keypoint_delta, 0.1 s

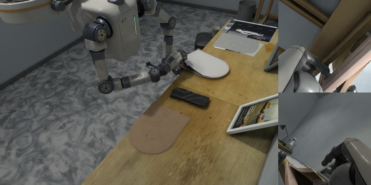R 189 697 1009, 72 47 50, 38 -88 28, 17, tips 15 25 125, 15 69 126, 6 44 75, -10 40 66, -21 39 60. L 190 752 1030, 5 -80 -59, -55 -52 66, 59, tips 21 30 115, 22 -49 122, 5 -40 64, -10 -37 59, -21 -38 54. Camera 1566, -6 68 73, 100 9 0

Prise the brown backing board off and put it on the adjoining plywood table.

R504494503498504499502496502t500500500i500500500m500501500r500501501l500500500 L500505500503503497498499503t500500500i500500500m500500500r500500500l501500500
